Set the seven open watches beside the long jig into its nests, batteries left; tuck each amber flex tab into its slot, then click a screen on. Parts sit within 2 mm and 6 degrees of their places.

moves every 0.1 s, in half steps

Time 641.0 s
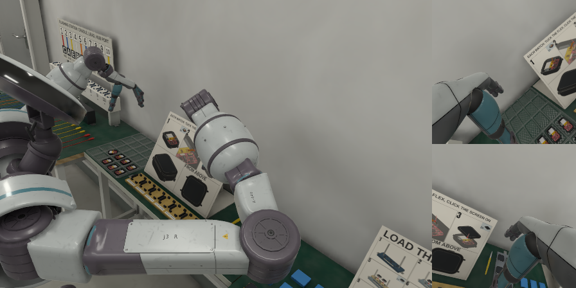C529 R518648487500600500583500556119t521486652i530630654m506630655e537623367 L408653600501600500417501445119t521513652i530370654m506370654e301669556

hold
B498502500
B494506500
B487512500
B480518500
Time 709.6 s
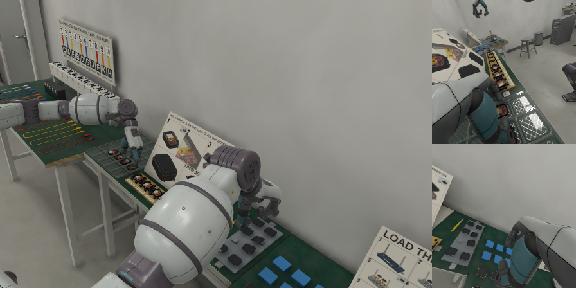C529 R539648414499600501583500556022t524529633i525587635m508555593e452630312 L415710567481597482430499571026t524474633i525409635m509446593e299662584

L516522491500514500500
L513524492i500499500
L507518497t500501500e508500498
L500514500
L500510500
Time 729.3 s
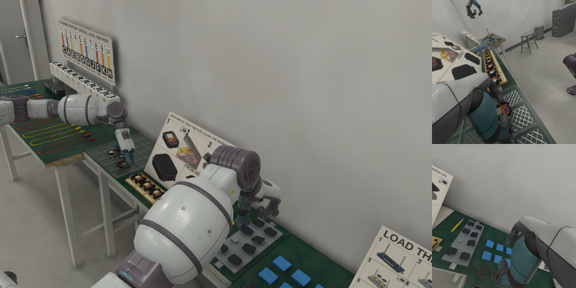C529 R539648414499600501583500556022t524529633i525587635m508555593e452630312 L408713567489599489430500571017t524468634i526416636m509445592e288661584

Lt500497498i500504498m500500496
hold
L500494500t501495498i501506498m500500496
L500488500t500494498m500500496
L500480500i501507498m500500496
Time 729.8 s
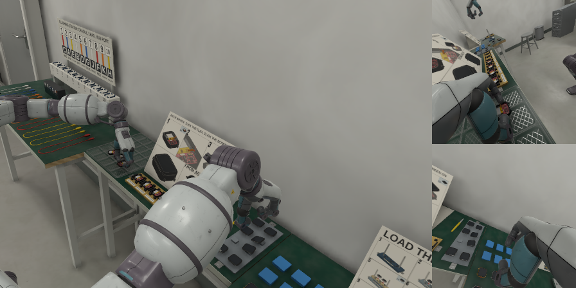C529 R539648414499600501583500556022t524529633i525587635m508555593e452630312 L408712567489599489430500571017t524468633i526417635m509445587e287660584

L500478500t500493498m500500496
L500484500i501508497m500500496
hold
Lm500500496
hold
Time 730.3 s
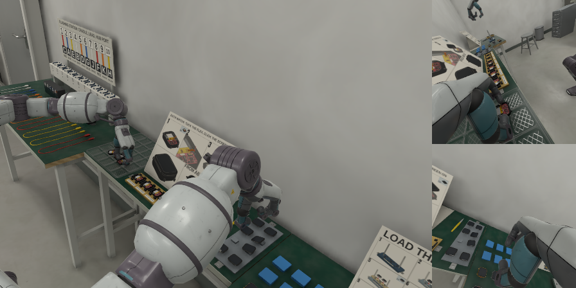C529 R539648414499600501583500556022t524529633i525587635m508555593e452630312 L408709567489599489430500571017t524468634i526417635m509445581e287660585

L503498499
L507482493501496498500t501493497m500499498
L515470486501490498500
L529472471500480500500
L545484456500472500500
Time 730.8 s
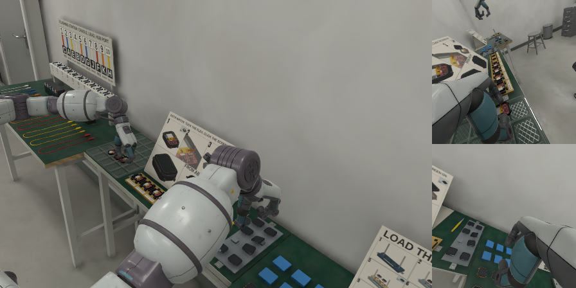C529 R539648414499600501583500556022t524529633i525587635m508555593e452630312 L413704562490599488422500563017t524468633i526417635m509444578e288659585

L553494447500466500500e516498501
L557498442498464499500e519498501
L558500440499462497500
L558500440501462498500
L558500440501462498500
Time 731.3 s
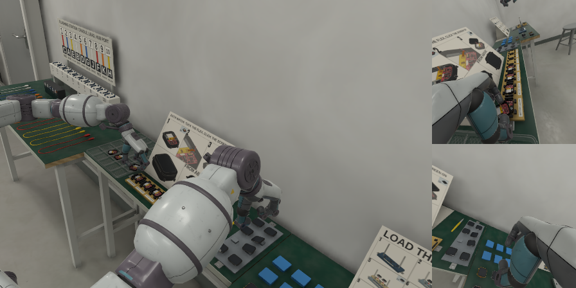C529 R539648414499600501583500556022t524529633i525587635m508555593e452630312 L428704546494599485406499533017t524468633i526417635m509444578e296659585

L561500440499462497500
L559500441501462496500e547508495
L558500440502462497500e555508494
L558500440501460498500e563514490
L559502438501460498500e572520484
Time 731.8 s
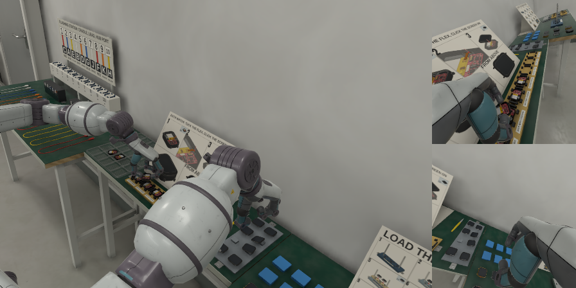C529 R539648414499600501583500556022t524529633i525587635m508555593e452630312 L445704530501599484400500498017t524468633i526417635m509444578e310662583

L559500438501462498500e577522480
L559500438501462498500e583522474
L561500440501462498500e589522469
L559500438503462499500
L559502438503462499500
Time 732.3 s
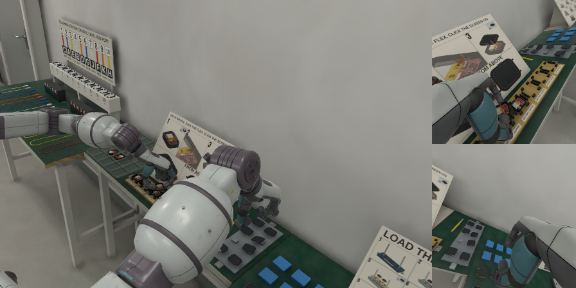C529 R539648414499600501583500556022t524529633i525587635m508555593e452630312 L461704514506599485407500463017t524468633i526417635m509444578e333668576

L559500438503462499500
L559500438503462499500e600514445
L558502440503462499500e600508442
L554508445503464499500e589510440
L545518451503470499500
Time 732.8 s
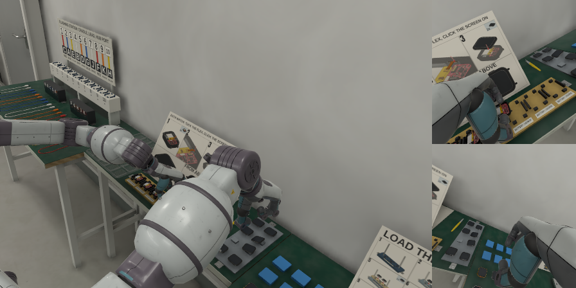C529 R539648414499600501583500556022t524529633i525587635m508555593e452630312 L476705499511599488424501434017t524468633i526417635m509444578e359672561

L533526466503478499500
L519532479503486499500
L508522491
hold
L500500500
hold
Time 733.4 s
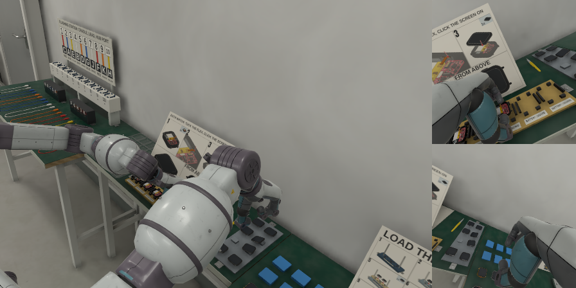C529 R539648414499600501583500556022t524529633i525587635m508555593e452630312 L480709495513599490430502428017t524468633i526417635m509444578e366676554

hold
L500508500500502500500
L500514500501504498500
L500516500
L498514499
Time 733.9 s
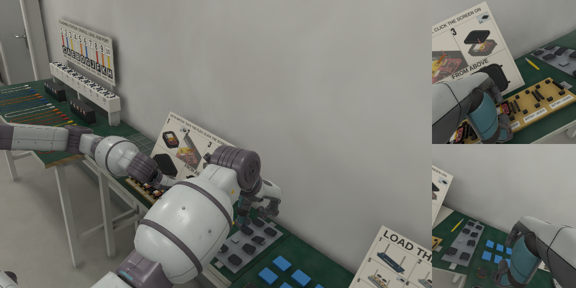C529 R539648414499600501583500556022t524529633i525587635m508555593e452630312 L480712495513599490429502430017t524468633i526417635m509444578e365677554

L498512499
L500510500t500495498i501506498
Lt500498499i500502499
Lt500501500i500499500
hold
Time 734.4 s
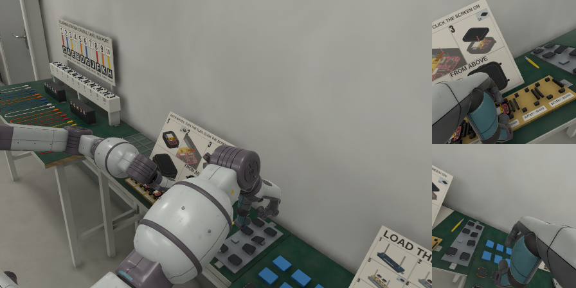C529 R539648414499600501583500556022t524529633i525587635m508555593e452630312 L480714495513599490429502430018t524468633i525416636m509444578e365678554

Lt500502500i500499500
L500500500i500499500
Lt500503500i499497500
hold
Lt500501500i500497500
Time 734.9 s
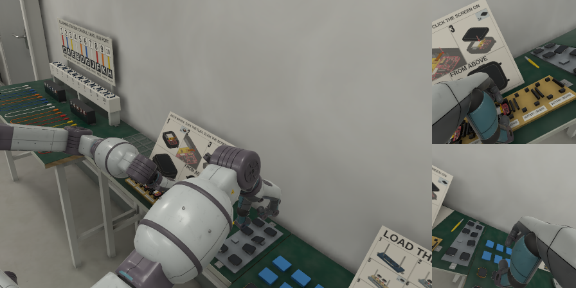C529 R539648414499600501583500556022t524529633i525587635m508555593e452630312 L480714495513599490429502430023t524472633i525413635m509444578e364678554

Li500499500m500501505
L500500500m500501507
Lm500500507
Lm500500507
L500496500t500501500i500499500m500500507e502492504
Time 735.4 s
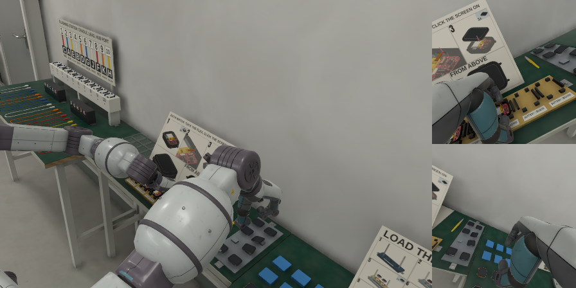C529 R539648414499600501583500556022t524529633i525587635m508555593e452630312 L480714495513599490429502430022t524471633i525412635m509445586e364678554

L499480502m500501506e503484507
L495464507500502500500e499480512
L481456521500510500500e478478529
L465456541497520501500e449476550
L448470562497528501500e417480565
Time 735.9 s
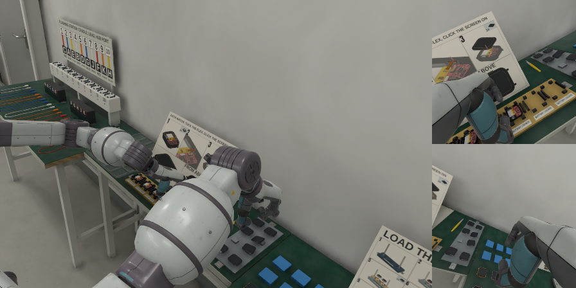C529 R539648413499600501583500556022t524529633i525587635m508555593e452630312 L476705499513599489424503435023t524472633i525412636m509446592e360673560

L436490573497534501500e395486569
L434500576496536499500e383486568
L434502576496536499500e381486561
L434502576496536499500e385480552
L434500576494536501500e387476544
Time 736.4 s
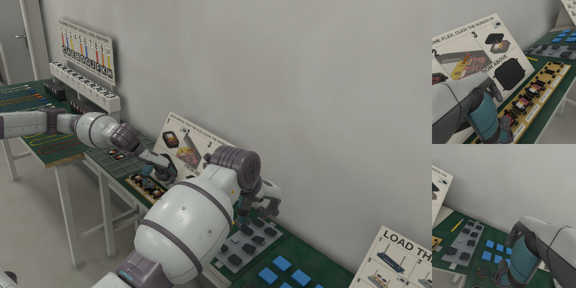C529 R539648414499600501583500556022t524529633i525587635m508555593e452630312 L457704521508598484406502466023t524472633i525411636m509446592e331668577

L433500578494536501500e392474538
L433502578494536501500e397474531
L434502579496536502500e404474524
L434502579496536502500e414474516
L434502576494536501500e422478512
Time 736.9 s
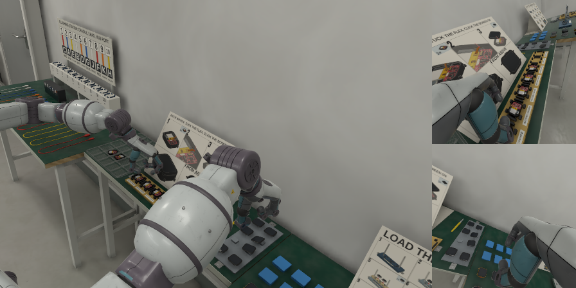C529 R539648414499600501583500556022t524529633i525587635m508555593e452630312 L439704541501598480400501499023t524472633i525411636m509446592e304661584

L434502576494536501500e429484508
L435502577496536502500e443484505
L435500577496536502500
L434502576496538502500
L434502576498538503500
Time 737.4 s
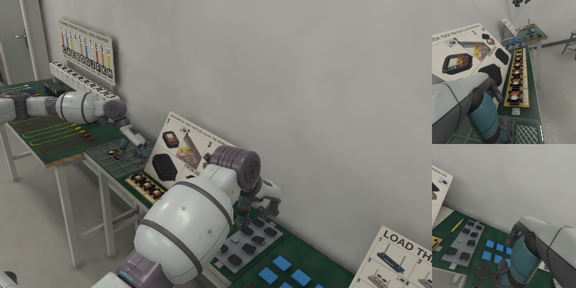C529 R539648414499600501583500556022t524529633i525587635m508555593e452630312 L422703558495597478404501529023t524472633i525411636m509446592e289658585

L434502576498536503500
L435502574497536505500
L435504574497536505500e494492501
L438504574498536503500e499490502
L443510565498532503500
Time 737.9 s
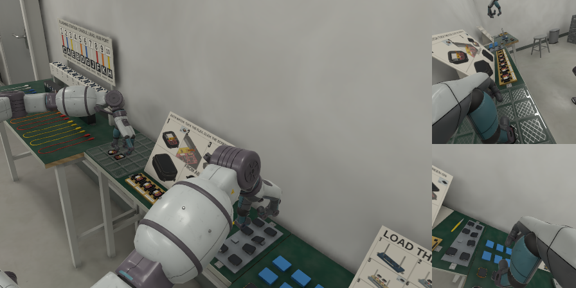C529 R539648414499600501583500556022t524529633i525587635m508555593e452630312 L403704580486597481421501561023t524472633i525411636m509446592e284656585

L451522554499526504500
L467530538499520504500
L480528523499512504500
L490518510501506503500
hold
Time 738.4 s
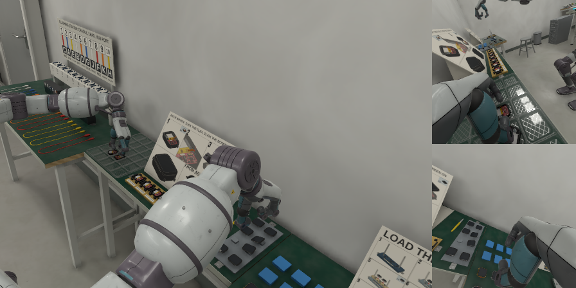C529 R539648414499600501583500556022t524529633i525587635m508555593e452630312 L396710588482597482429500571023t524472633i525411636m509446592e285658585

hold
hold
L507514493
L512524486
L510524490
L502518497
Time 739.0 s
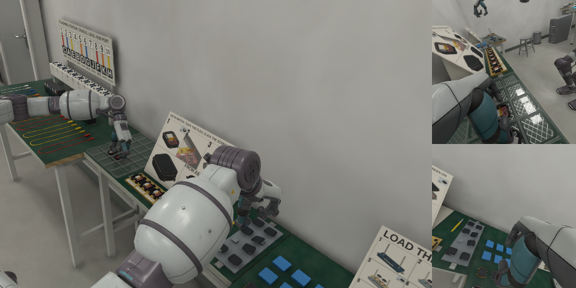C529 R539648414499600501583500556022t524529633i525587635m508555593e452630312 L398713586481597482429499571023t524472633i525411636m509446592e286660584

L500514500
L500512500
L500510500
hold
hold
Lt500497501i500503501
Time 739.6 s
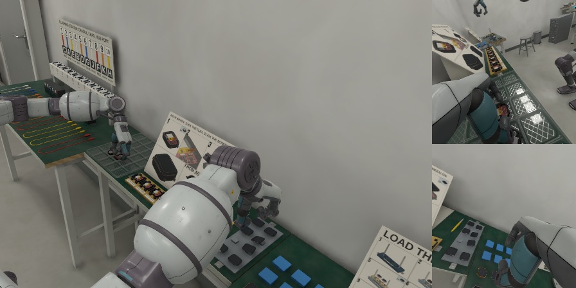C529 R539648414499600501583500556022t524529633i525587635m508555593e452630312 L398715585482597482429500571023t524472633i525412635m509446592e286661584

Lt500495501i500504501
hold
Lt500496500i501505500
Li500504500
hold
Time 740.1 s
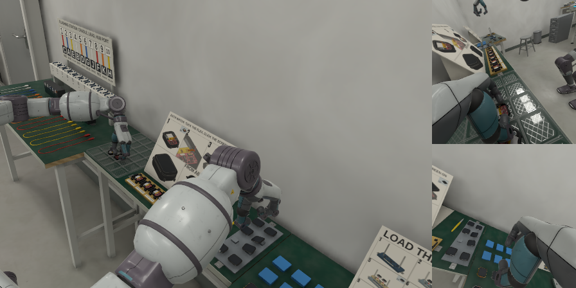C529 R539648414499600501583500556022t524529633i525587635m508555593e452630312 L398715586482597483429499571016t525468633i526417635m509446592e286661584

Lt500501500i500501500
Lt500498499i501503499m500500498
Lt500495498i501506498m500501496
hold
Lt500494499i501508498m500500496
Lt500494498m500500496
L498504499
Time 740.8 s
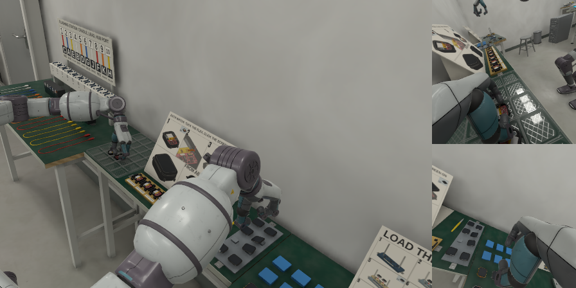C529 R539648414499600501583500556022t524529633i525587635m508555593e452630312 L398715586482597483429500571016t525468633i526418635m509446587e286661584

L495494497m500500496
L496486495e495488504
L499480494t500495498i501506497m500500496
L498482484t499497499i500504498m500500497
L497492469t499498499m500499498
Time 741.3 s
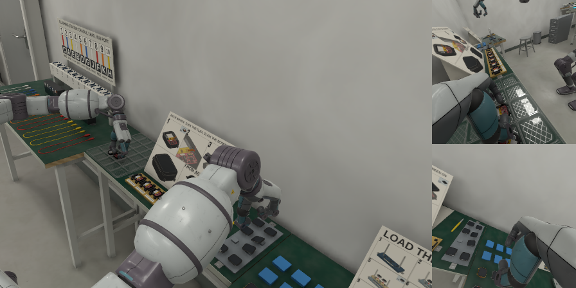C529 R539648414499600501583500556022t524529633i525587635m508555593e452630312 L397711584482597482429499571016t525468634i526418636m509446581e285659585

L498502460m500498499
L498508460m500499500
L498508472m500499501
L499504487
hold
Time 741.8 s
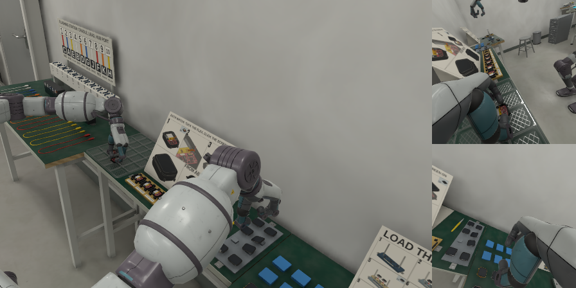C529 R539648414499600501583500556022t524529633i525587635m508555593e452630312 L397712575481597483429499571017t525468634i526418635m509445581e282659584

Lt500497498i501505498m500500499
Lt500496498i501506498m500500498
Lt500498499i501503499m500500499
Lt499500500i499500500m500500501
Lt500501500i500499500
hold
Lt500502500i500498500
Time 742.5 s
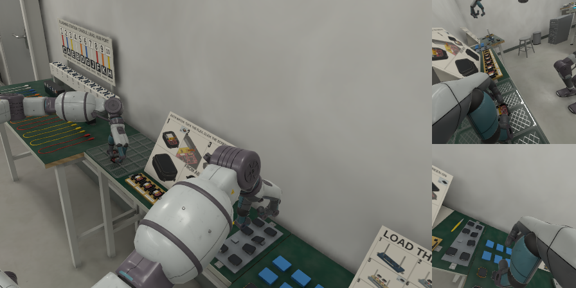C529 R539648414499600501583500556022t524529633i525587635m508555593e452630312 L397713575482597482429499571018t525469633i526417636m509445581e282659584

Lt500503500i499496500m500501504
Lt500502500i499496500
Lm500501504
L502502501503502495500m500500505
L504506505511502488500m500500506
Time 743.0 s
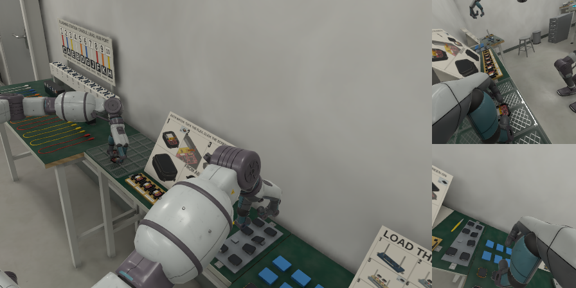C529 R539648414499600501583500556022t524529633i525587635m508555593e452630312 L397713576484597484430500571022t524471634i525413636m509446587e282659584

L504506505512500486500t500496500i501504500m500500507
Lt500495500i501505500
L500502500502500497500i501505500
L500502500t500501500i500501500
Lt500499499i500503499m500500499
Lt500496498i500505498m500500496
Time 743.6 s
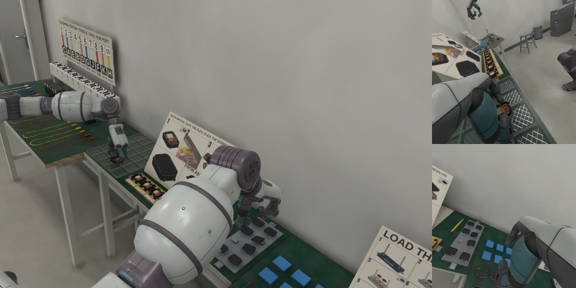C529 R539648414499600501583500556022t524529633i525587635m508555593e452630312 L398713577489599489430500571018t524469634i526416636m509446593e279659584

Lt500494497i501507497
Lm500500496
L500498500t500493498i501508498m500500496
L500490500m500500496
L500482500m500500496
